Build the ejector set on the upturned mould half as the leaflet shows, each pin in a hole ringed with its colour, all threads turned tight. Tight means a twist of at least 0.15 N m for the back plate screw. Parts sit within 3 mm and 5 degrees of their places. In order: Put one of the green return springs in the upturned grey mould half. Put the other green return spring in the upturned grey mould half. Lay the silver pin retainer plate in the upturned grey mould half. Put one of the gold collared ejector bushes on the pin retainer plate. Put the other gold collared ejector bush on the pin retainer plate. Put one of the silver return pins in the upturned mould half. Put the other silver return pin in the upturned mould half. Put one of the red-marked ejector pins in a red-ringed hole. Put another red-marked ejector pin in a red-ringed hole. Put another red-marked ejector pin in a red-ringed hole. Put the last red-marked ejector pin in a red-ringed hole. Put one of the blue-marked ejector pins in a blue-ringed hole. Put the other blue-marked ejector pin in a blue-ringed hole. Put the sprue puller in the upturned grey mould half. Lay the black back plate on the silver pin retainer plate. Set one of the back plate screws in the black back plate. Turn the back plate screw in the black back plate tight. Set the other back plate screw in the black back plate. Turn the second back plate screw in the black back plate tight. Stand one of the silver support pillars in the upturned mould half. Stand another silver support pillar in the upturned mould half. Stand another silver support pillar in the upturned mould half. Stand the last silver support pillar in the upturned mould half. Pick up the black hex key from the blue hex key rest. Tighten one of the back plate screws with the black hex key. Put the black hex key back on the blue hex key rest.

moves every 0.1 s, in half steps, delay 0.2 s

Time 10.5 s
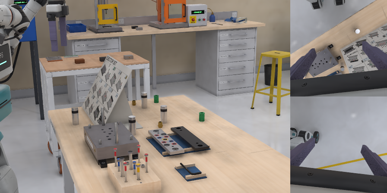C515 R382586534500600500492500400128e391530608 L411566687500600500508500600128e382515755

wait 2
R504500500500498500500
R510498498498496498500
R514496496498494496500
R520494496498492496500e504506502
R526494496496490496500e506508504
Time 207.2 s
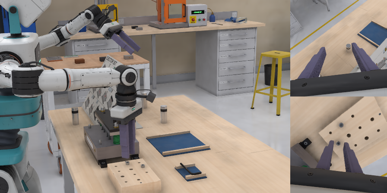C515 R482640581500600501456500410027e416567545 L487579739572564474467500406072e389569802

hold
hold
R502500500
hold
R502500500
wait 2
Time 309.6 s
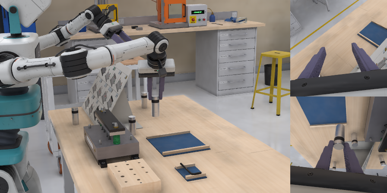C515 R503610646495586550401500489029e442561570 L487579739572564474467500406072e389569802

R431502427500480502500
R439514433500482500500
R449528443500484502500
R467536465500490502500
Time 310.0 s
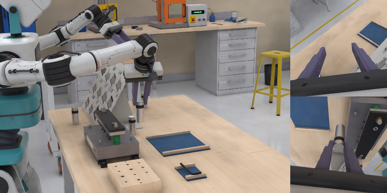C515 R490610631488586549403501476029e434563560 L487579738572564474467500406072e389569802

R488534486
R498520498
hold
hold
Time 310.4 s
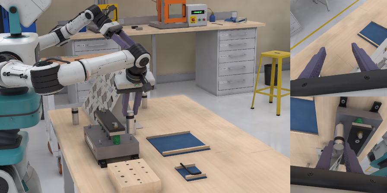C515 R483618623484586548405501468029e428567553 L487579738572564474467500406072e389569802

hold
hold
hold
R500496502
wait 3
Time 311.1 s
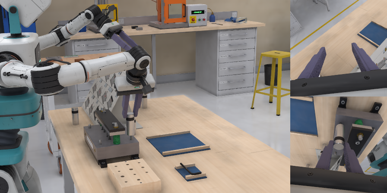C515 R483619623484586548405500468029e428567554 L487579738572564474467500406072e389569802

R500504498
R502510496
R502514496
R500514498
R498514500
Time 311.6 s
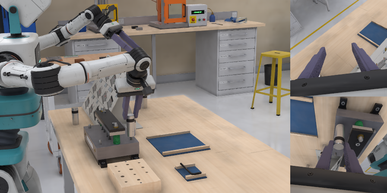C515 R483621622484586548405500468029e428568554 L487579738572564474467500406072e389569802

R498512500
R500506500
hold
hold
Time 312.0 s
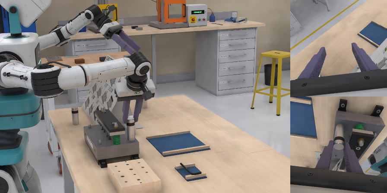C515 R483624622484586548405500468029e428569553 L487579738572564474467500406072e389569802

R500498500500500500510
hold
hold
hold
R500498500
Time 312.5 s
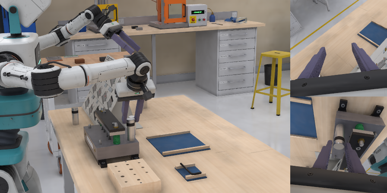C515 R483623622484586548405500468039e428569553 L487579739572564474467500406072e389569802

R500480500e498486500
R498460502498498500500
R498448518496492500500
R499450538496486498506
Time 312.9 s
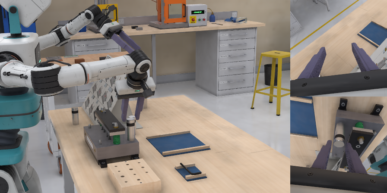C515 R483620622484586548405500468039e428568553 L487579738572564474467500406072e389569802

R497474558494478496500
R497502574492470496510
R497516580490468494500
R497520580490468494511
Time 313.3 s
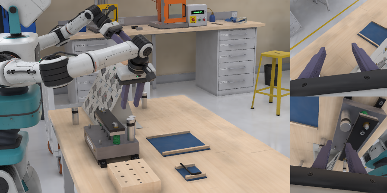C515 R482613635479589540412501453040e437563563 L487579738572564475467500406072e389569802

R497520580492468494500e545492573
R497518580492468494500e539488577
R499516580492468492500
R499518580494468490500
